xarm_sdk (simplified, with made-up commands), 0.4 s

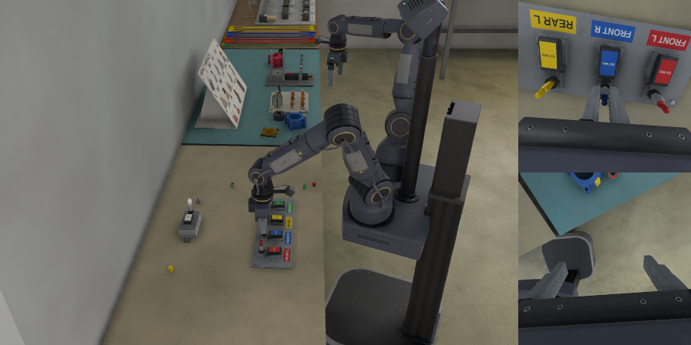R 377 -389 246, 0 0 -100, 0 -100 0, 110. L 352 389 47, 0 0 -100, -40 92 0, 12. Base. Camera -231 1576 1177, 37 -74 -57, -90 -43 -3
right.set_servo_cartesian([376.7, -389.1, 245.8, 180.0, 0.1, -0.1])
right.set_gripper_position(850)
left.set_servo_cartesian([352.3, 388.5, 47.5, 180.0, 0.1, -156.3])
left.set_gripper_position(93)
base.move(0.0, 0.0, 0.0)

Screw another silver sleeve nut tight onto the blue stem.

right.set_servo_cartesian([377.0, -388.9, 245.8, 179.9, 0.0, -0.1])
left.set_servo_cartesian([351.9, 389.0, 45.9, 179.9, 0.1, -155.9])
left.set_gripper_position(209)
